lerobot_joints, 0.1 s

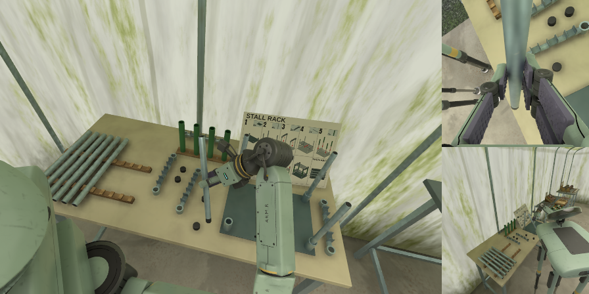R joints 51 97 -54 103 -36 104 -29, 557 101 247, -39 50 -77, 92 30 -26, 18. Torso joints 569. Base. Camera 343 -230 781, 43 57 -70, 84 -53 9
{"j1.pos": 50.8, "j2.pos": 96.8, "j3.pos": -53.6, "j4.pos": 102.6, "j5.pos": -35.7, "j6.pos": 103.6, "j7.pos": -28.7, "grip.pos": 15, "t1.pos": 569.4, "forward.pos": 0.0, "left.pos": 0.0, "turn_left.pos": 0.0}

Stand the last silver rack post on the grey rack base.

{"j1.pos": 55.2, "j2.pos": 90.9, "j3.pos": -51.1, "j4.pos": 102.8, "j5.pos": -37.6, "j6.pos": 101.9, "j7.pos": -33.4, "grip.pos": 0, "t1.pos": 569.4, "forward.pos": 0.0, "left.pos": -0.2, "turn_left.pos": 0.0}
